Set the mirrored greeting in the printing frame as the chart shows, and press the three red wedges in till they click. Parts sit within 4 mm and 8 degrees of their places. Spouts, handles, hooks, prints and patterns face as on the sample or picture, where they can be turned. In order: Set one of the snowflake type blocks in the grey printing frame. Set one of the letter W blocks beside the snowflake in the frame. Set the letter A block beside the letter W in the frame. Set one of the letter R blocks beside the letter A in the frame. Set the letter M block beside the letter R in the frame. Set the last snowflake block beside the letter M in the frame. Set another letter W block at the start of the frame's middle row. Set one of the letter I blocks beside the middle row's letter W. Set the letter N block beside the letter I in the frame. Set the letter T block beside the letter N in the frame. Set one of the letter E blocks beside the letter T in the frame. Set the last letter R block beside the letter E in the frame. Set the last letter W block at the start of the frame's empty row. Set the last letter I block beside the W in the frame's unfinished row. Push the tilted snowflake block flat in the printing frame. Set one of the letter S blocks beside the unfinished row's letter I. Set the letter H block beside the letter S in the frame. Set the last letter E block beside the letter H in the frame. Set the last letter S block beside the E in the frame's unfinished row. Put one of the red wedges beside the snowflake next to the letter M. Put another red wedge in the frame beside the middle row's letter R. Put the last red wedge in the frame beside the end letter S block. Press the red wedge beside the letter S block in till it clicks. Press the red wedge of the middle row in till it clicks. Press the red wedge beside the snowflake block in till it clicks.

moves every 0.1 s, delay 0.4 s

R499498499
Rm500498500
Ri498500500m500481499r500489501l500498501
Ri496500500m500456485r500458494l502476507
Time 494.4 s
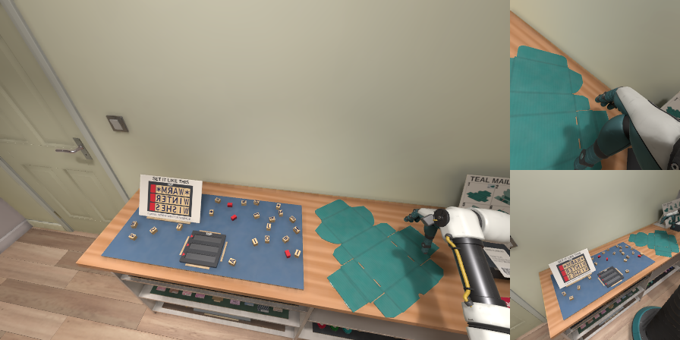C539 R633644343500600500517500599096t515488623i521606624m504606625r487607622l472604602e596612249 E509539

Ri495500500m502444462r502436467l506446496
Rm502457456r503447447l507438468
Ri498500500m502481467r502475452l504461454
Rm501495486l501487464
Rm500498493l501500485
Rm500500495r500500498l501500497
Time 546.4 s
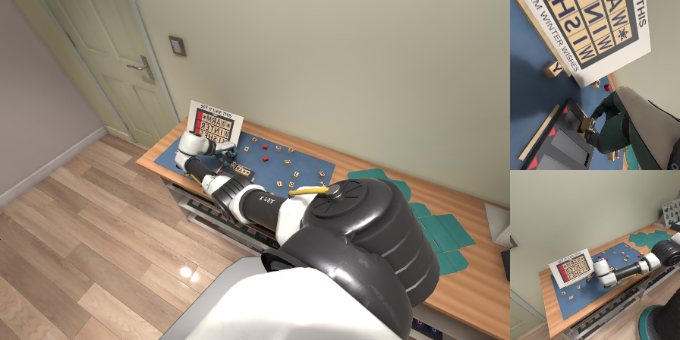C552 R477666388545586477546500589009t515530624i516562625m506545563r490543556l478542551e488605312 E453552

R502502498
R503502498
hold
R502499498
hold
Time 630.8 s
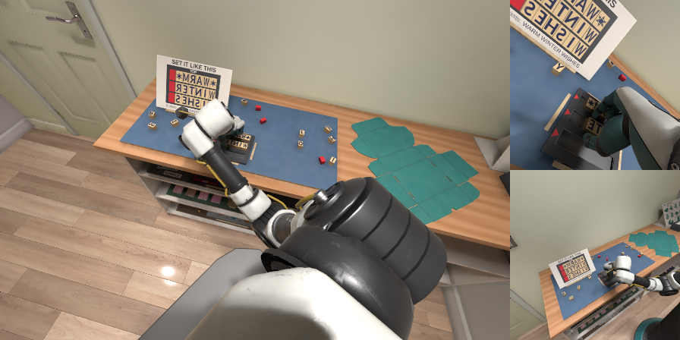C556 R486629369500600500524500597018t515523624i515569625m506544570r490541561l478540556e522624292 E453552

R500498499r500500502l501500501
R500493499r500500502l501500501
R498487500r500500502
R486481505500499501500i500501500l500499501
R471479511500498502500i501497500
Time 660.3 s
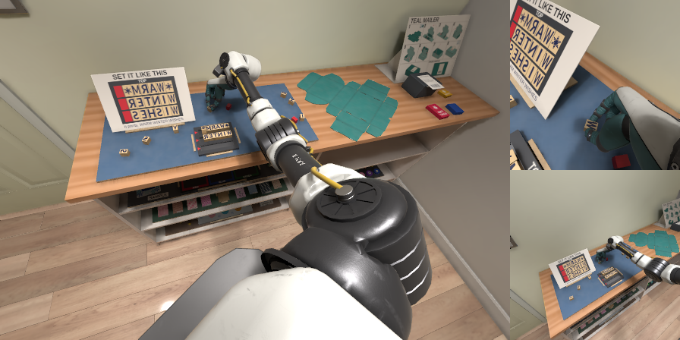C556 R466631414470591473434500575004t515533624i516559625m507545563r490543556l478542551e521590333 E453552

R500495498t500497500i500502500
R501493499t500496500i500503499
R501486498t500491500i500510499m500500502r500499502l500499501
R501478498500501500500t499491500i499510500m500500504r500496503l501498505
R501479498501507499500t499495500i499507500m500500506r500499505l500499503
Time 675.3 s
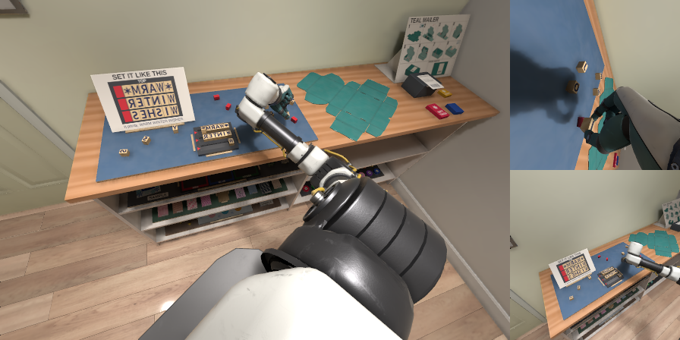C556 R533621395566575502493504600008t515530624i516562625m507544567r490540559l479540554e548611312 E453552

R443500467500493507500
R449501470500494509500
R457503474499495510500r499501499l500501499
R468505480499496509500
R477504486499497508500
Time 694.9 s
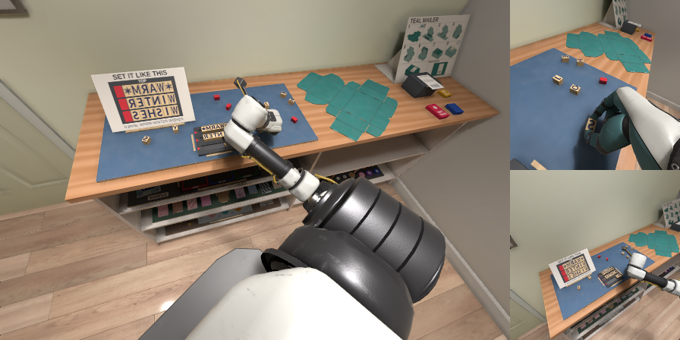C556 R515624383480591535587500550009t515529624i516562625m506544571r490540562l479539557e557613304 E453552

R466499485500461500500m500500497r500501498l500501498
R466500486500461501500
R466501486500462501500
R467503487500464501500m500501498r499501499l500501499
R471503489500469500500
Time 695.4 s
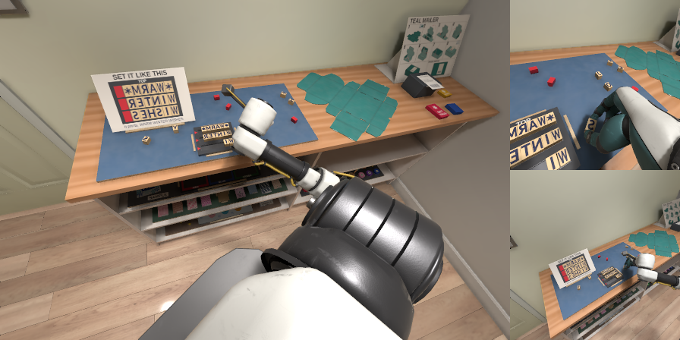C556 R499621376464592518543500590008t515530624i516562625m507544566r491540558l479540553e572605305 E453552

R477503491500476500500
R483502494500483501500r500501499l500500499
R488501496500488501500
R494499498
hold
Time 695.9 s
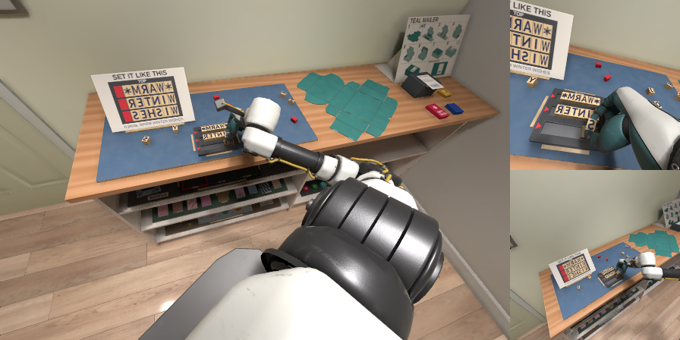C556 R484623369461592494485500599009t515530624i516562625m507545563r490541557l478542552e576598309 E453552

hold
hold
hold
R499499499
hold
hold
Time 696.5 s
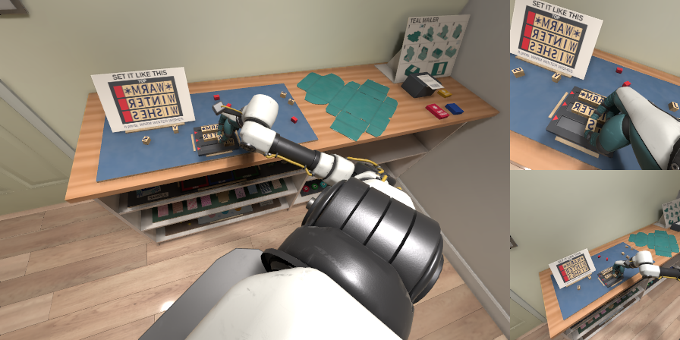C556 R481624368461591489472500596009t515530624i516562625m507545563r490542556l478542551e575599309 E453552

R500499500
hold
hold
R499505498
R499510498
R499511499
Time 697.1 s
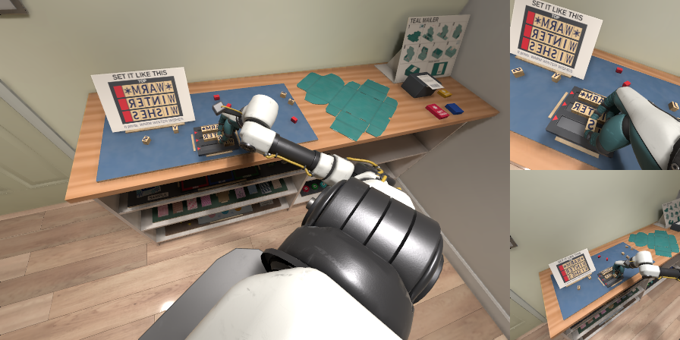C556 R481624368461591489472500596009t515530624i516562625m507545563r490542556l478542551e575599309 E453552

R500508499
R500505499
R500504499
R501502500
R502502500
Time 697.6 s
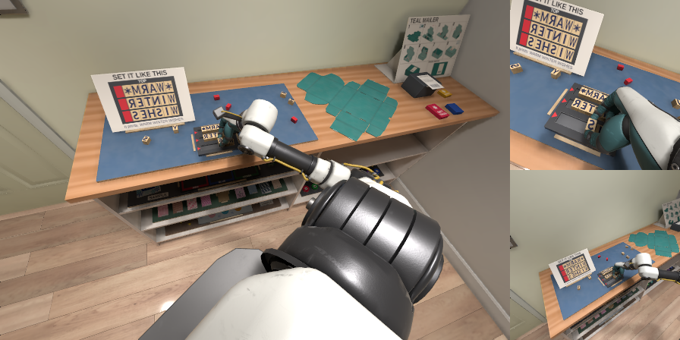C556 R481628368461591489472500596009t515530624i516562625m507545563r490542556l478542551e573603306 E453552

hold
hold
R500499499
hold
hold
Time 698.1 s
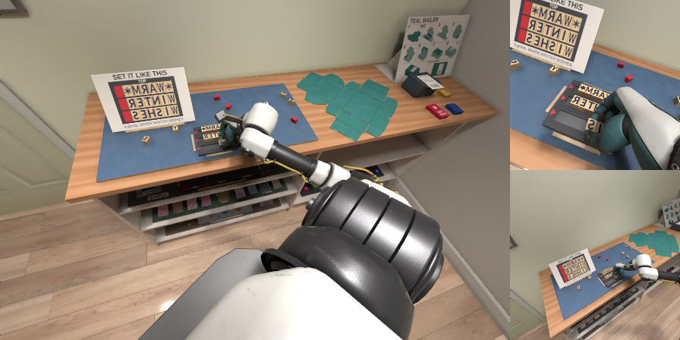C556 R482630368461591489472500596009t516530624i516562625m507545563r490542556l478542551e574603305 E453552

R500498498t501508498i501491498
R500498497t500499500i500499500
Rt500498500i500502500
R500498498t500496500i500503500
Rt500495500i500504499
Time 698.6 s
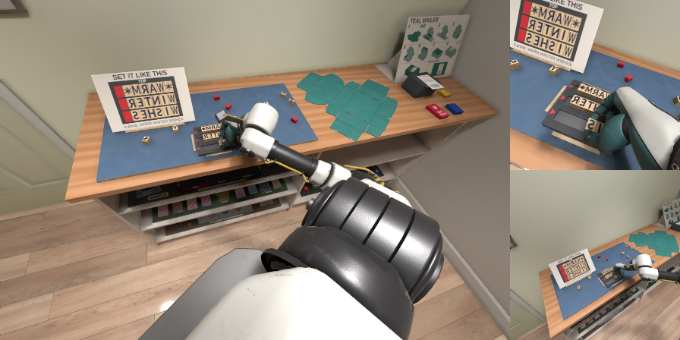C556 R482630368461591489472500596009t516530624i516563626m507545563r490542556l478542551e574602305 E453552

Rt500497500
R499498499
hold
hold
Ri500502501
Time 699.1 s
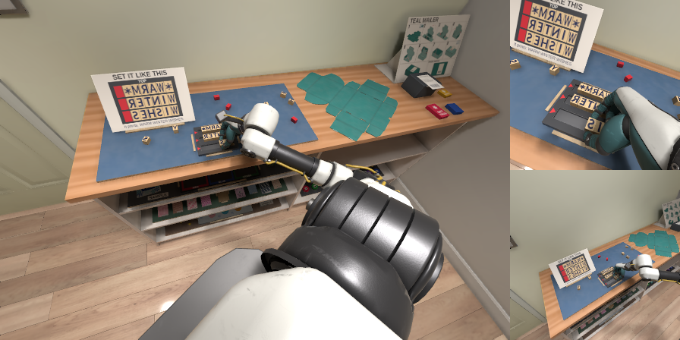C556 R482630367461591489472500596016t516526624i516567625m507545563r490542556l478542551e575602306 E453552

hold
hold
R499497498
R499492498
R500486501500499499500
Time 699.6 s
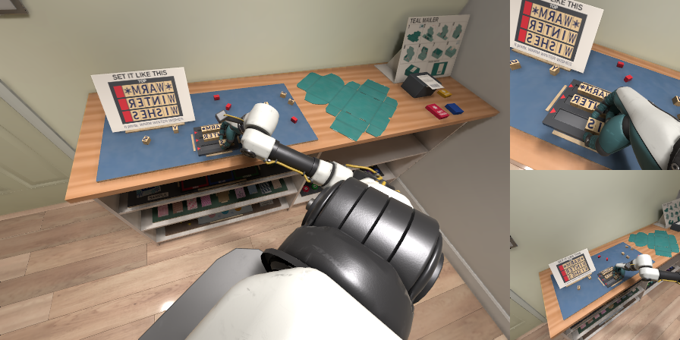C556 R482630367461591489472500596017t516525624i516568625m507545563r490542556l478542551e575602306 E453552

R506480514500495495500m500499505r500500503l500499504
R512478530501490490500m500500506r500499504l500499503
R520483545503486487500t499500500m500500506r500498507l501498506
R526491551505484486500m500500506l500500503
R532496553506484486500i499500499m500500502r500500504l500500503
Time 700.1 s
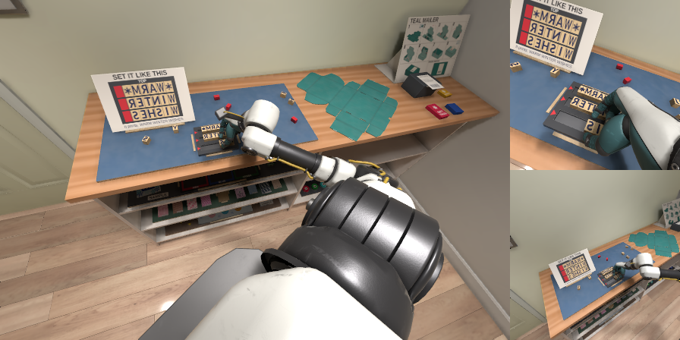C556 R482627368462592488471500596017t516525624i516569626m507545563r490542556l478541551e576599307 E453552

R536497551507484487500m500500502r500500502l500500502
R540498548508484488500i499500500m500500502r500500502
R544498547509484488500m500499503r500500502
R548498544509484489500m499500502l501500501
R551498542510484490500m499500501r500500501
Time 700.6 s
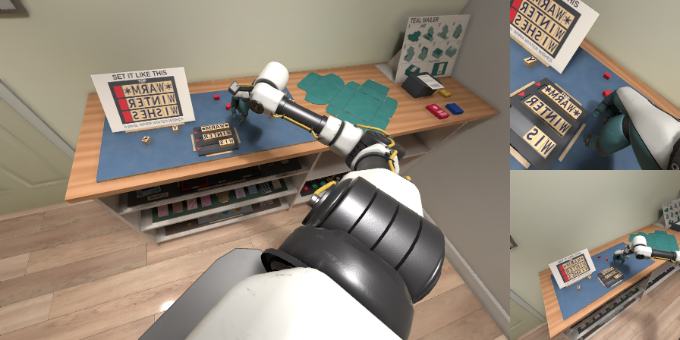C556 R496622391486598488449503586017t515525624i515569625m507544571r490540564l478540557e576585321 E453552

R555498539511484491500
R555498535511485492500m500500501l500499501
R555499531510486493500
R551502527509487495500
R542504521508490496500
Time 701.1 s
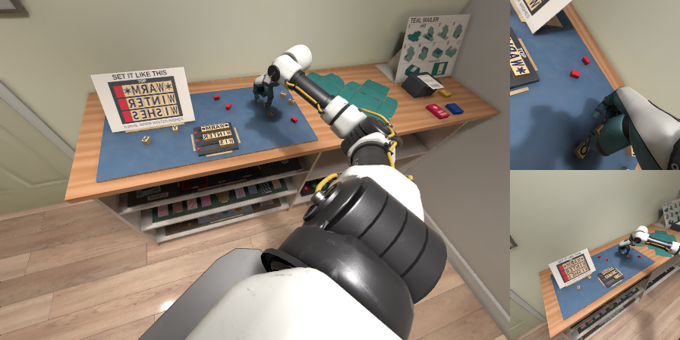C556 R520622414506600501428503570017t515525624i515570626m506544574r490540566l479540559e572579326 E453552

R532505515507493497500
R523504510505495498500
R515502505503497499500
R507500501
R502499499501499499500
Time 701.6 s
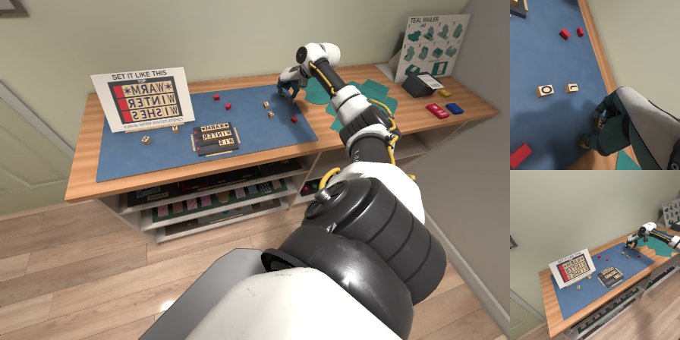C556 R544624429513598518416501554017t515525624i515570626m506544574r490540566l479539560e570575329 E453552

hold
R500498497
hold
hold
R500504497
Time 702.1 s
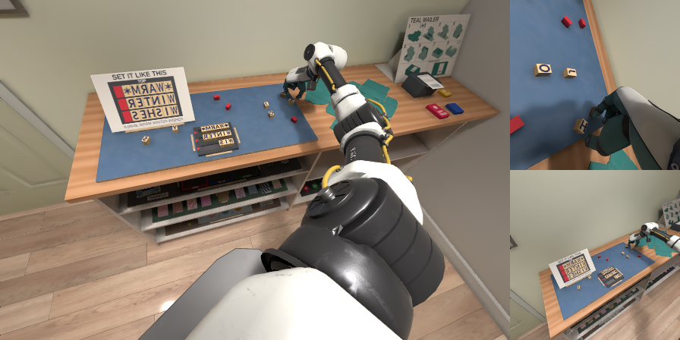C556 R550625432513597522413501550017t515525624i515570626m506544574r490540566l479539560e566575331 E453552

R501510496
R500512496500501501500
R500509497
hold
hold
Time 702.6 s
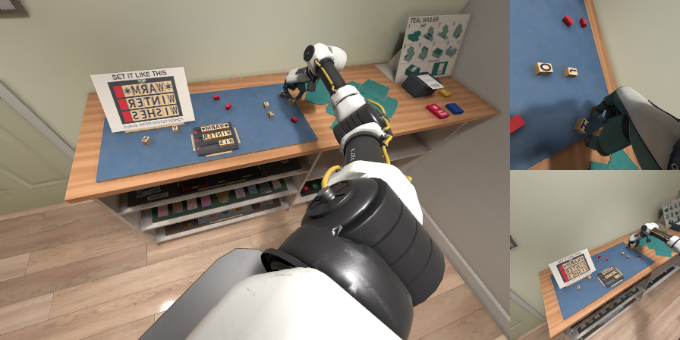C556 R550628432514597522413501550017t515525624i515570626m506544574r490540566l479539560e566576331 E453552

hold
R500498497
hold
R500498496
R501497496
hold
R500497497
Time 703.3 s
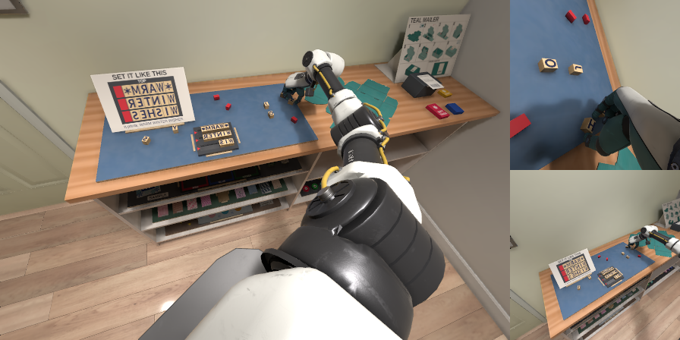C556 R550631432513597522414500551017t515525624i515570626m506544574r490540566l479539560e566577331 E453552

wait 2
R500498497t500504500i500494500
hold
Rt500504500i500493499
Rt500504500i501493499
Rt500499500i500497500
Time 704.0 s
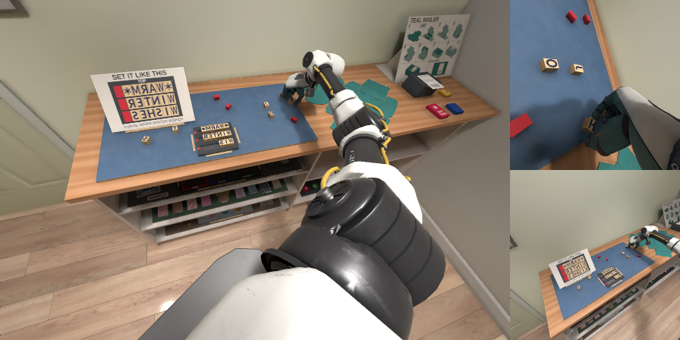C556 R550631431513597522414500551017t515525624i515570626m506544574r490540566l479539560e567577330 E453552

Rt501506498i501493498m500500499r500500499l500500499
R500496497t501513496i502487496m500500497r500500497l501500497
R500493497t502518495i503484494
R500487498m500500497r500500497l501501497
R498481497i502484495m500500497r500500497l501501497
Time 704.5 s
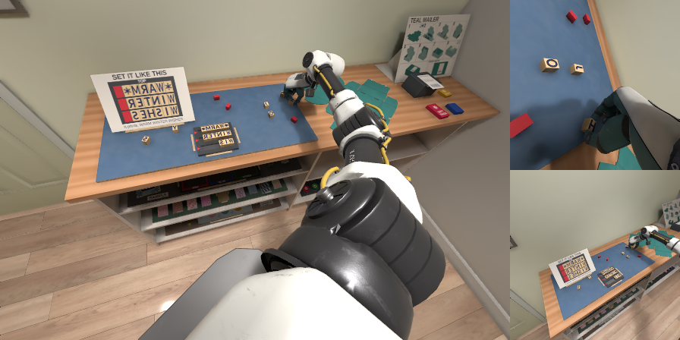C556 R550631431513597522414500551011t515528625i515563626m506544574r490540566l479539560e567577330 E453552

R487477493500501499500m500500497
R474476488500504498500m500500497r500500497l500500498
R459484482499507498500m500500497r500500497l500500498
R448491477499510499500
R441498471499512499500m500500497r500501497l500501498
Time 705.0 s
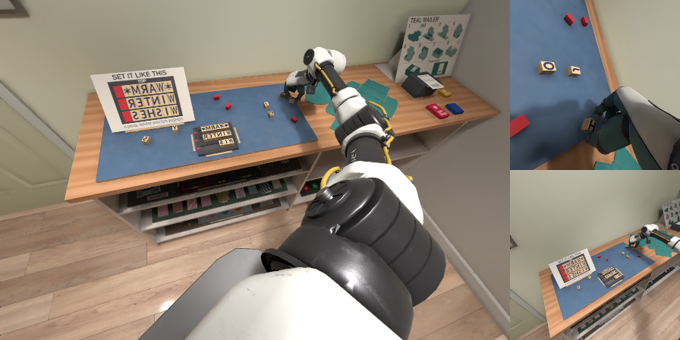C556 R549626431513597522414500551009t515529624i515562625m506544570r490540562l479540555e570574330 E453552

R439498467499514499500
R439498461499516500500m500500497
R441498457500517500500
R445498452500517500500m500501498r499501499l500501499
R449498449501517500500
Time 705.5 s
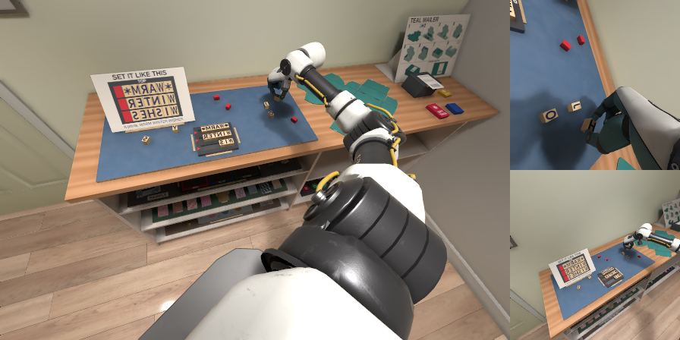C556 R529621423519596519421503561009t515529624i515562625m506544567r491540558l479540553e572578327 E453552

R453498446501517500500
R456499443501516500500r500502499
R459498442501516500500
R462500443501515500500
R468503450501513500500
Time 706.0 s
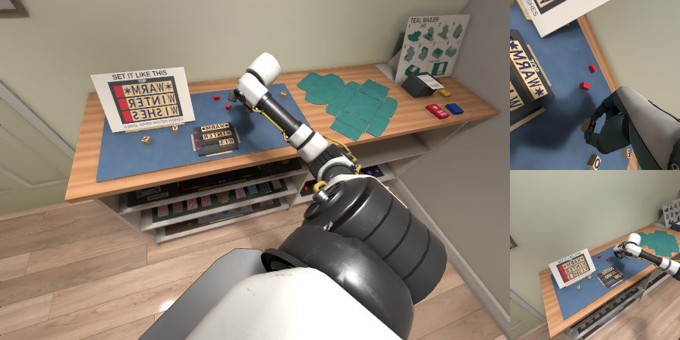C556 R499621399523597512443503582009t515529624i515562625m506545563r490542556l478542551e548607317 E453552

R474506458500511500500
R482506469500508500500
R488504479501505499500
R494502489
R498500495
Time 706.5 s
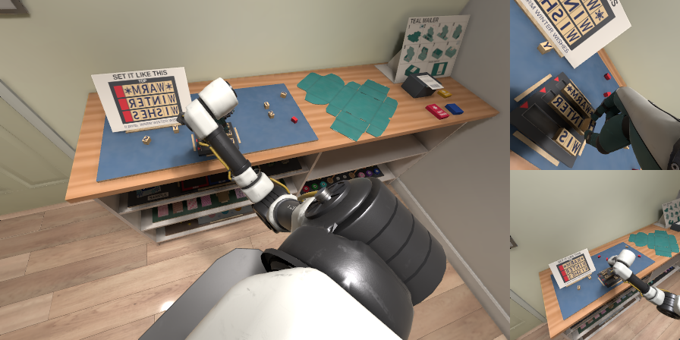C556 R482621375524597509464501593009t515529624i515562625m506545563r490543556l478542551e520621299 E453552

hold
hold
hold
hold
hold
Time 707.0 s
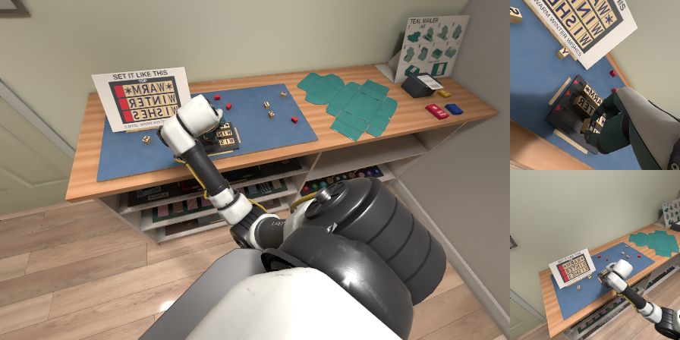C556 R476624366525596508472500596009t515529624i515562625m506545563r490543556l478542551e509623288 E453552

R499498500
hold
R500499500
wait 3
R500504499
R499510500
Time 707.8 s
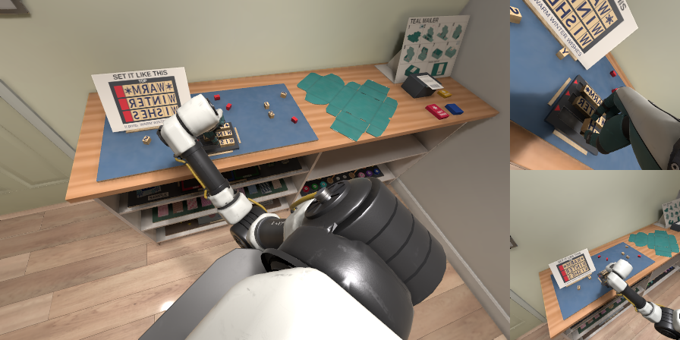C556 R476624366525596507471500596009t515529624i515562625m506545563r490543556l478542551e509623288 E453552

R500511500
R500508499500501501500
R500504499
R500503499
R502503500
R503502500
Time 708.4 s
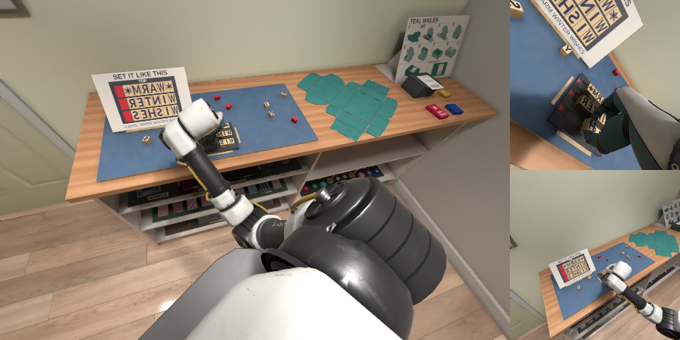C556 R476628366525596507472500596009t515529624i515562625m506545563r490543556l478542551e511624287 E453552

R503500499
hold
hold
hold
R500498498t501509498i501492498
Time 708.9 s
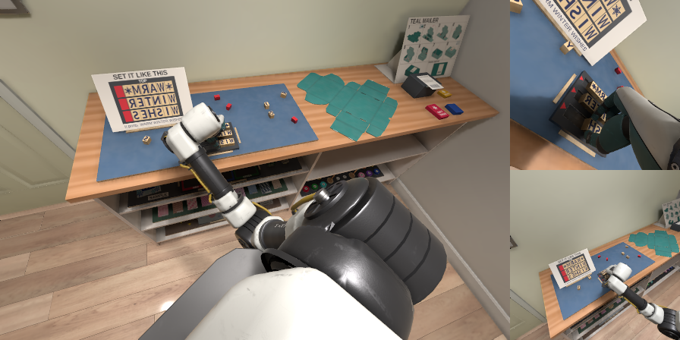C556 R477630367525597507472500596009t515529624i515562625m506545563r490543556l478542551e512624286 E453552

R501498496t500499500i500499500
Rt500498500i500502500
R501497497t500495500i500503500
Rt500494500i500505499m500500502r500499502l500499501
Rt500497500i500505499m500499506r500496503l501497503
Rm500499504r500499505l500498505
Ri500501500m500499508r500499504
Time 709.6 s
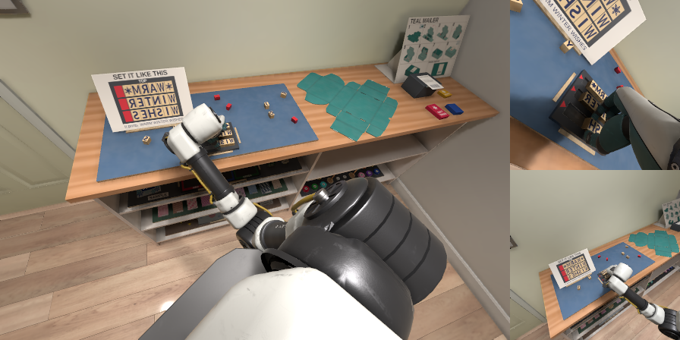C556 R477630366525597507472500596012t515528624i515565626m506545563r490543556l478542551e513624286 E453552

Rr500501505l500500503
Rr500499505l500501503
Rm500500502
R500498498m500500502r500500502l501500502
R500495498r500500501l501499502
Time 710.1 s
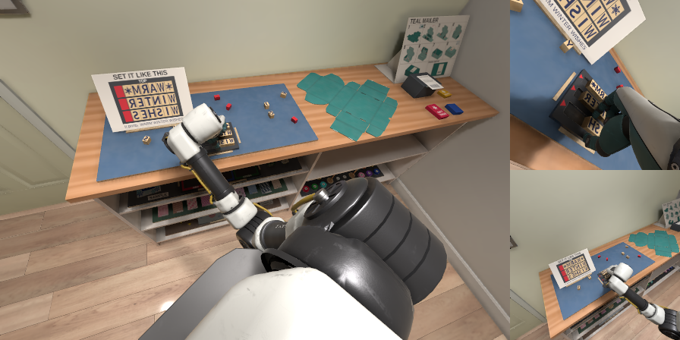C556 R477630366525597507472500596017t515524624i515569625m506544568r490541560l478539555e512624286 E453552

R500489498i500501500l501500501
R505482505500498499500l500500501
R514478517501494498500
R526481531501491497500
R536489542502488496500
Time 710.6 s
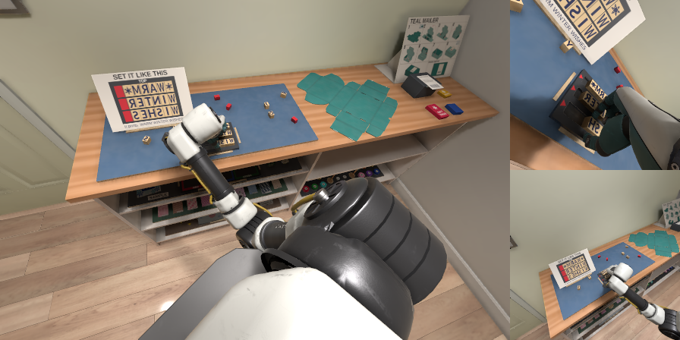C556 R477629366525597507472500596017t515524624i515569625m507543574r490540566l479539559e512624286 E453552

R542496548502486496500
R544498550502484496500
R543498550503484496500
R543498550503484496500
R543499550504485496500
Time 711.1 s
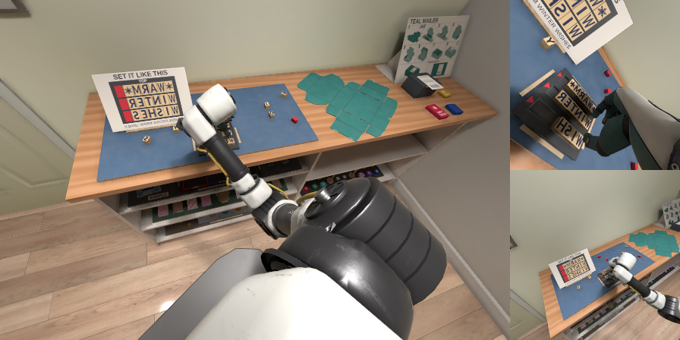C556 R489622380528595512459500591018t515524624i515570625m507544574r490540566l478539560e534618305 E453552

R544498550504485497500
R544499550504485497500
R544498550504484497500
R542499548504485497500
R539499544505486498500
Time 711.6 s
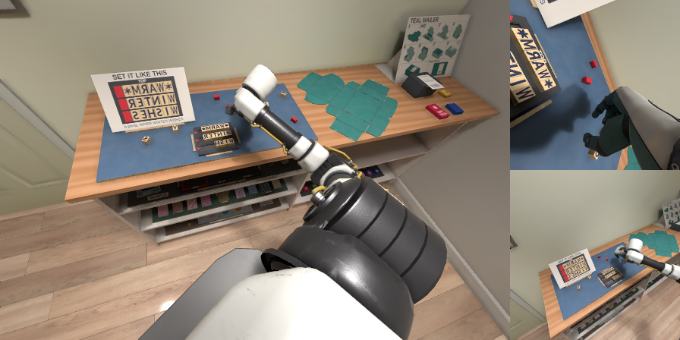C556 R510622405531592524437501578018t515524624i515570625m507544574r490540566l478539560e566595320 E453552

R534501539504488498500
R530502533504490498500
R524504527503492498500
R519505520503493499500
R513504513502495499500
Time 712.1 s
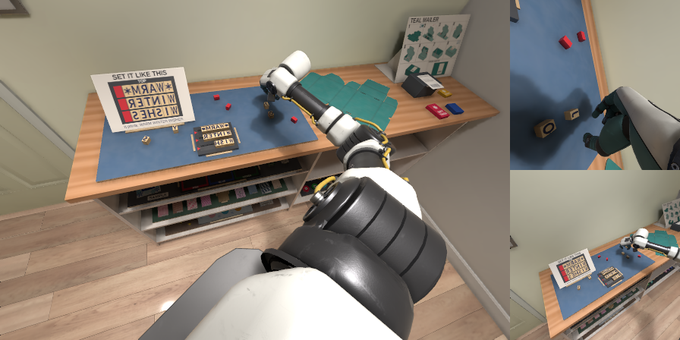C556 R529622427528589535421501561018t515524624i515570625m507544574r490540566l478539560e571584325 E453552

R509502508502497499500
R505500504501498499500
R503498501
hold
hold
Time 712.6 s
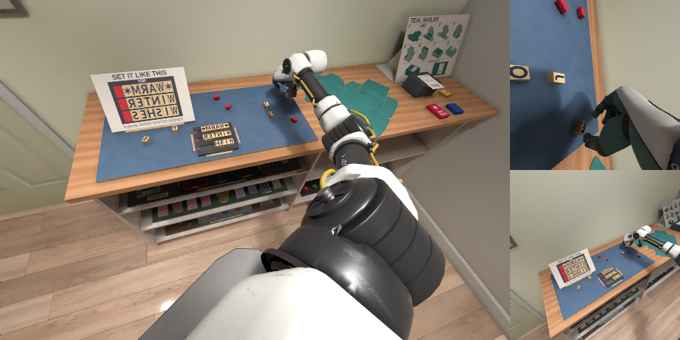C556 R541625441524587543413500549018t515524624i515570625m507544574r490540566l478539560e560582331 E453552

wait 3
R500497496
hold
R500497497
hold
hold
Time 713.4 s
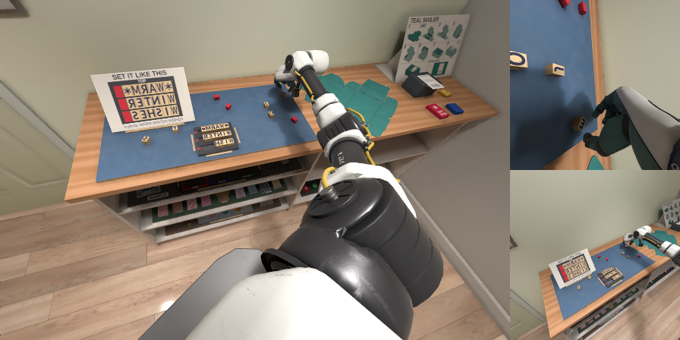C556 R542625443524587544412500548018t515524624i515570625m507544574r490540566l478539560e559582332 E453552

hold
R500505498
R500511498500501500500
R499513498
R499509498
R500504498
